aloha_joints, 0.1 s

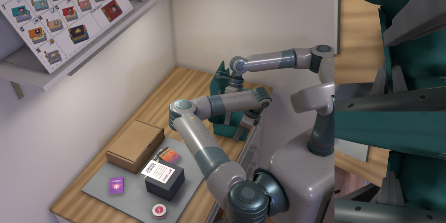R joints 89 39 -91 100 113 -75 25, 559 -100 80, -23 41 -89, 48 -74 -46, 0. L joints 89 -5 -99 99 75 -96 139, 511 -116 18, 28 18 -94, 56 -83 0, 9. Torso joints 628. Base. Camera -317 651 1161, 67 -35 -66, -53 -84 -9
[1.558, -0.095, -1.723, 1.736, 1.310, -1.679, 2.428, 0.07, 1.557, 0.678, -1.586, 1.744, 1.977, -1.303, 0.435, 0.00, 0.628, 0.000, 0.000, 0.000]

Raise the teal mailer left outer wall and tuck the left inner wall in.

[1.561, -0.088, -1.728, 1.747, 1.308, -1.673, 2.425, 0.07, 1.671, 0.719, -1.621, 1.758, 1.948, -1.374, 0.547, 0.00, 0.627, 0.000, 0.000, 0.000]
